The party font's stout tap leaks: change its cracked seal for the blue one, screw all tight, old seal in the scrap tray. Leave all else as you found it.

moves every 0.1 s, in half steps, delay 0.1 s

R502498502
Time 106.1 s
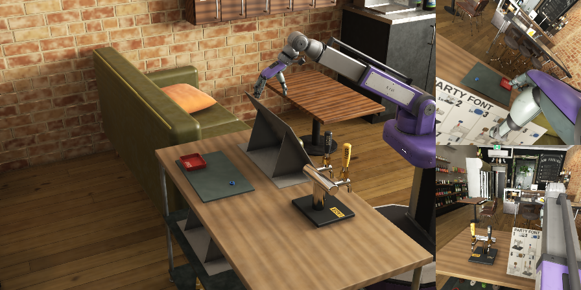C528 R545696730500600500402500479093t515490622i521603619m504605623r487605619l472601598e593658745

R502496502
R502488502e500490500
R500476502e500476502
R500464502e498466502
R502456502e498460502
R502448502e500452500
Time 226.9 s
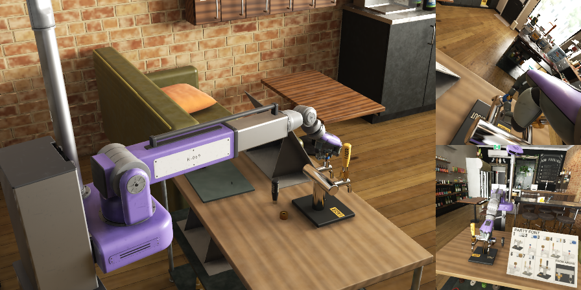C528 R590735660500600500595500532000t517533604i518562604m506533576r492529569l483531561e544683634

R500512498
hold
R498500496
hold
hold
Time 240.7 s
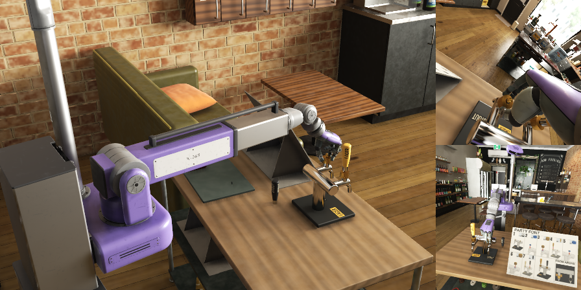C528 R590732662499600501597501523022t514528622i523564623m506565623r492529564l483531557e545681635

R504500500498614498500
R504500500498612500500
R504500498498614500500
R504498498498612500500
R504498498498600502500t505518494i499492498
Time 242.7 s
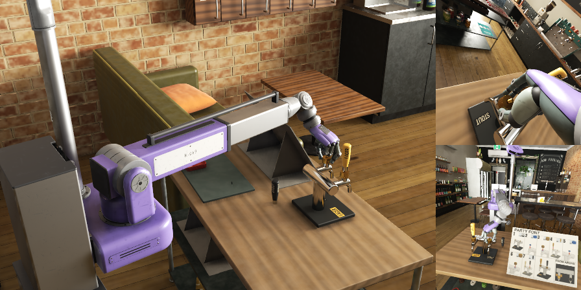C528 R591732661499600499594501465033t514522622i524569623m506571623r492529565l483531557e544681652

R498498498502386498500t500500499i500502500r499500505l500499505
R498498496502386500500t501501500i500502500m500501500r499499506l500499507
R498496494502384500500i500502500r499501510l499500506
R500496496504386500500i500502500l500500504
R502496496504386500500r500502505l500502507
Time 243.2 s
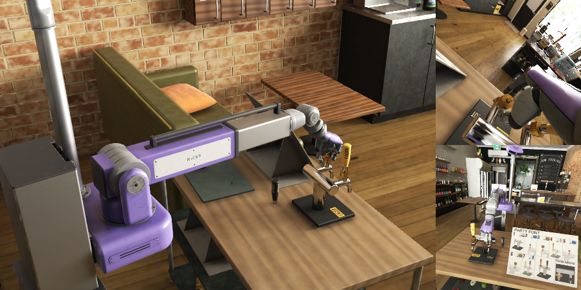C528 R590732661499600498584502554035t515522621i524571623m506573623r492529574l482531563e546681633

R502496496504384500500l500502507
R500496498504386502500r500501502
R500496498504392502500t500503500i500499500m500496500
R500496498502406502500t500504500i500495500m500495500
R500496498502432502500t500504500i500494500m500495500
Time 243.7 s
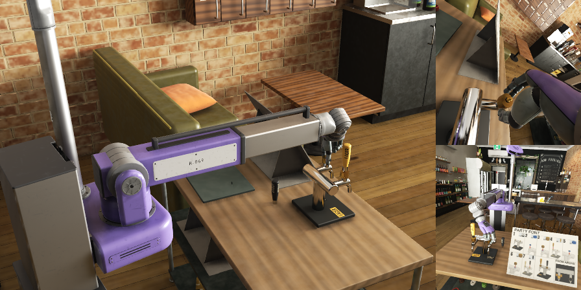C528 R591732661501600499493501600030t515525622i524571623m506569623r492531578l482532570e573681624

Rt500504500i500497500m500495500
Ri500501500
Ri500499500m500499499
R498498498500518500500t501510497i499495499m500495498r500499496l501499498
R498498498500546500500t502518494i499490498m500491496l501499496
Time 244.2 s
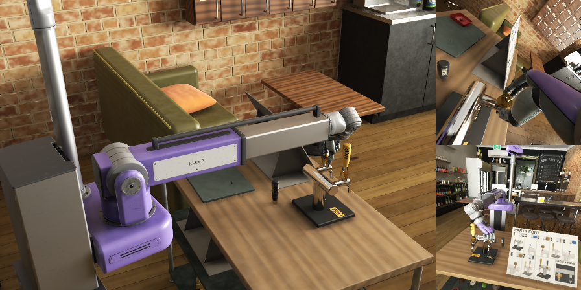C528 R591732661500600500481500598025t515527622i524569623m506566623r492531578l482532570e577681624

R498498498500576500500t502519493i499490498m500491496r500499496
R498498498500598500500t503519493i499490498m500490496r500499496l502499496
R498498500500610498500m499491497r500499496l501500496
R498498500500614498500r500499496l501500496
R498498500500612498500r500499496l501499496
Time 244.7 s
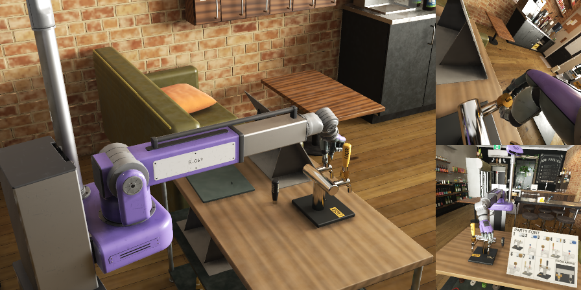C528 R590732661499600500565501576022t514529621i524566623m506564622r492530572l483531563e554681626

R498498500500612498500t504520493r500499496l501500496
R500498502498614498500r500499496
R500498502498616498500r500499496l500500498
R502498502498614498500r500500496l500500498
R502498502498614498500
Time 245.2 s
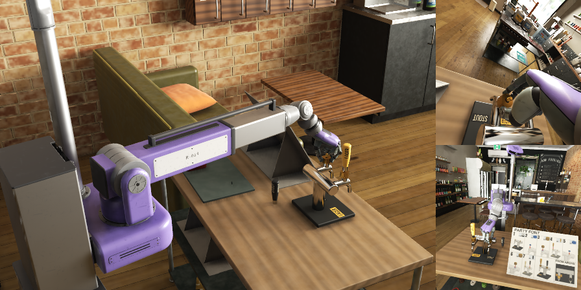C528 R590732661499600501599501484022t513528621i524566622m505564622r492528567l484531557e543681646

R502498502496616498500
R504498500496614500500t506521492r500500497
R504498500498606500500
R504498500498594500500
R504498500498566500500
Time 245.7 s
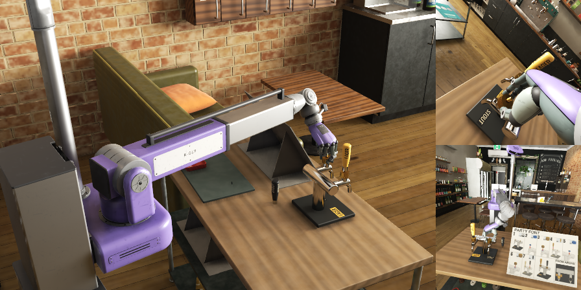C528 R590732661501600501542501409021t513528621i524566622m505564622r492528564l483531556e556682668

R504498500498532502500
Rt508520493i498491498
hold
hold
R500498498
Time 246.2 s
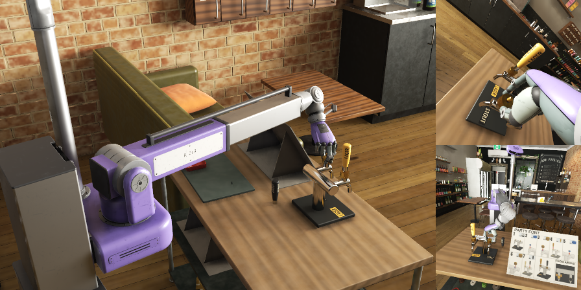C528 R590732661500600500528500404022t513529621i523566623m505564622r492528564l483531556e559682671

hold
hold
hold
R500498498
hold
hold
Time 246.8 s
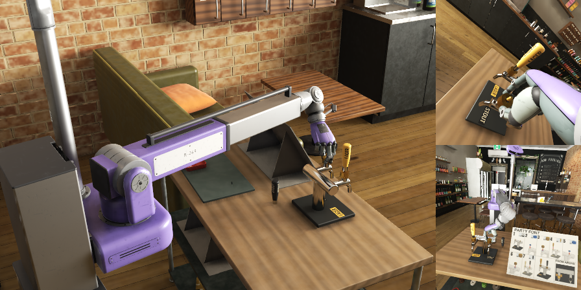C528 R589732661500600500528500404022t515529621i523567623m505564622r492528564l483531556e559682670

hold
R500498498
hold
hold
hold
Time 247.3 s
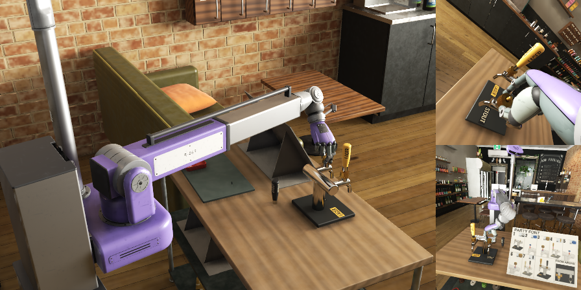C528 R589732661500600500528500404022t516529621i523567623m505564622r492528564l483531556e559682670

R504498498t502516495i499491498m501494498
R506498498500494500500t501506498i500497499m500498499r500500499
R506498498500468500500t501500500i500501500m499500500r500499500
R504498498502436500500t501500500m500501500r499500500
R502498498502410500500t501500500i500501500r500500499
R500498498500394498500t500500499i500502500m501500499r500500499
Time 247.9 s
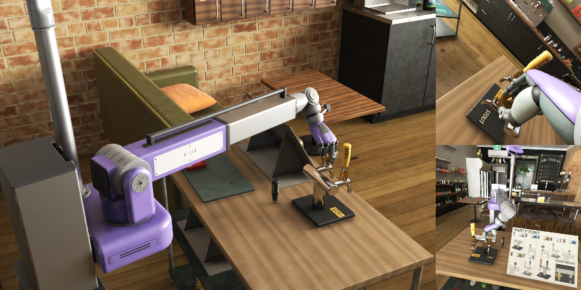C528 R590733662499600500564501423026t516526622i523568623m505567623r492528565l483531556e551681664

R498498496500386498500t500498499i500503500m500502499
R498496496502386500500t500496499i500504500m500504499
R498496496502386500500i500502500
R498496496502386498500t500498500m500503500r500501502l500500502
R498498496504388498500t499500501i500501500m500502501r500501505l499500508
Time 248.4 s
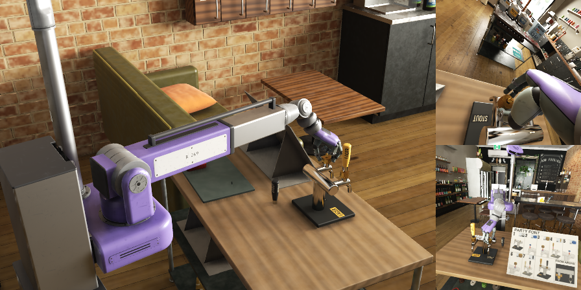C528 R590733662499600499600501506034t516522621i523572623m505570622r492528565l483531556e543681644

R500498496504388500500r500500506l499500506
R502496496504388500500m501501501r499502508l499501509
R502496496504384500500r499502506l500501506
R500496498504386502500r499502505l500501506
R500496498502388502500t500502500m500498500r500501503l500501504
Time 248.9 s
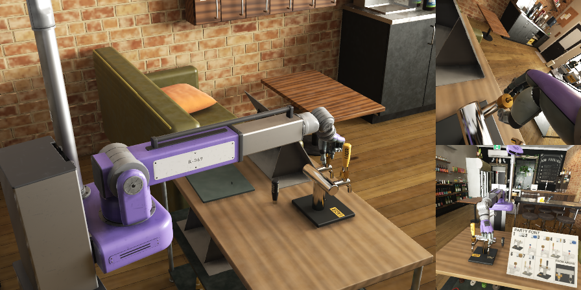C528 R590733661501600499546501589035t515523622i523572623m506572623r491530575l482531567e556681625

R500498498502400502500t500505500i500497500m500495500r500501502l500501503
R500498498502418502500m500495500
R498496498502450504500t500504500i500497500m500495500
R498496498t500504500i500497500m500496500
R498498498500498502500t500499500i500497500
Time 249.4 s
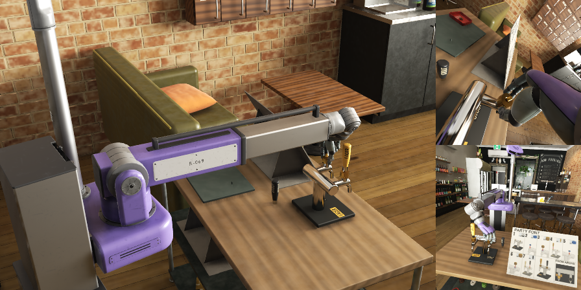C528 R590732661500600500479500598026t515527622i523569623m506566623r491531578l482532570e577681624

R498498498500506500500i500496500m500500499
R498498498500532500500t500506499i500499500m500496499r500500499
R500498498500562500500t501514496i499495499m500492497r500499496l501500498
R498498498500588500500t502520493i499492498m500489496l502499496
R498498498500606500500t503521493i499490498m499488496r500499496
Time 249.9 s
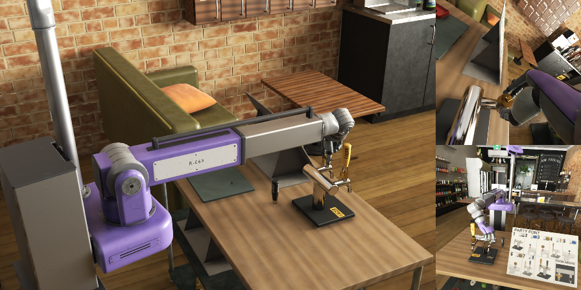C528 R591733661499600499519501598022t514529622i523567623m507565623r491531576l482532568e566682623

R496498498500612498500t503520493i499491498m499489496r500499496l502499496
R498498500500616498500r500499496l501499496
R498498502500614498500t504520493r500499496l501499496
R498498502500614498500r500499496l501499496
R498498502500614496500r500499496l501500497
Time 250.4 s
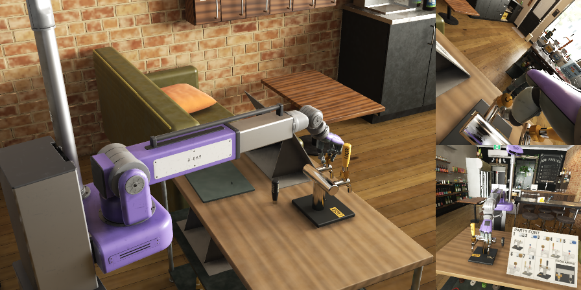C528 R590733661498600500594502535021t514529622i524566623m506564623r492529571l484530561e545682634

R500498502498616498500r500499496
R502498502498616498500t505520492r500499496l500501498
R502498502498616498500
R502498502498614498500t506521492r500500496l500501498
R504498502496612500500
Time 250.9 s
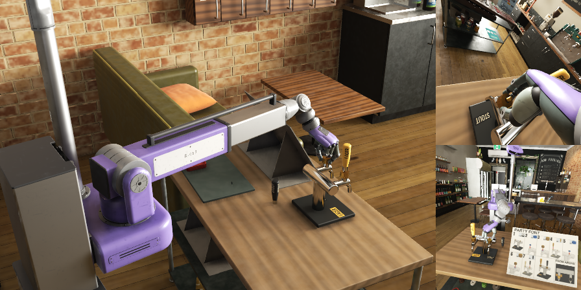C528 R590733661500600501578501437021t513529622i524566623m506563623r492528566l483531557e547682658

R504498502498602502500
R504496500498582500500t507521492r500500497
R504496500498550500500
hold
hold
